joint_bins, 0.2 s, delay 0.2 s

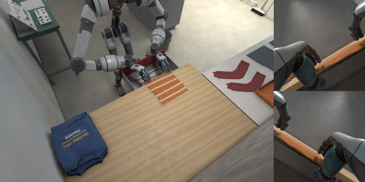R joints 51 42 -89 119 -60 -76 100, 551 -32 803, 77 9 -63, 62 9 78, 56, tips 21 20 154, 30 96 154, 6 96 155. L joints 6 41 -33 122 -71 -40 96, 546 170 805, 77 -7 -63, -63 5 -78, 56, tips 21 -20 153, 30 -96 154, 6 -96 155. Torso joints 490. Base. Camera 1301 -560 1971, -49 28 -83, 50 87 0

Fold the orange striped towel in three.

128 127 129 124 126 130 131 119 128 128 128 128 128 128 128 128 128 130 126 129 124 123 130 132 120 128 128 128 128 128 128 128 128 128 128 128 128 128
